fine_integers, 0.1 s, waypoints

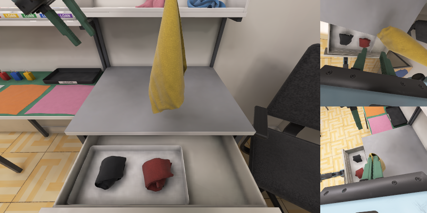R 598 -41 538, 15 70 -70, 99 -11 10, 2. L 581 182 442, 2 -45 -89, 14 -88 45, 34. Base. Head 0 42. Camera 242 0 523, 74 0 -67, 0 -100 0
59840,-4108,53832,-18655,-17428,-8786,195,58069,18209,44215,26679,1963,-243,3385,0,0,0,16,7322

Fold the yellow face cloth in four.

59973,-4021,53939,-18609,-17302,-8833,10,57814,18410,43758,25774,-29,692,3385,31,-2,0,16,7233
